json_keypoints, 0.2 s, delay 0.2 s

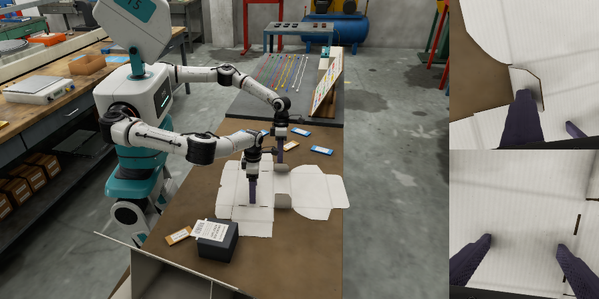R 489 -81 815, 0 0 -100, -1 -100 0, 104. L 599 73 858, 0 -25 -97, -2 -97 25, 0. Base. Camera 539 -1128 1700, -13 83 -54, 99 12 -5
{"right": {"points": [488.9, -81.3, 934.8, 489.7, -19.4, 814.8, 488.3, -143.3, 814.8]}, "left": {"points": [599.0, 103.4, 974.0, 599.0, 63.3, 860.5, 599.4, 82.6, 855.4]}, "base": [0.0, 0.0, 0.000]}

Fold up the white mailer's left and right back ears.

{"right": {"points": [488.8, -82.0, 920.9, 489.2, -20.2, 800.8, 487.7, -144.1, 801.0]}, "left": {"points": [600.6, 79.0, 941.2, 600.2, 38.9, 827.7, 600.6, 58.3, 822.6]}, "base": [0.0, -0.1, 0.000]}
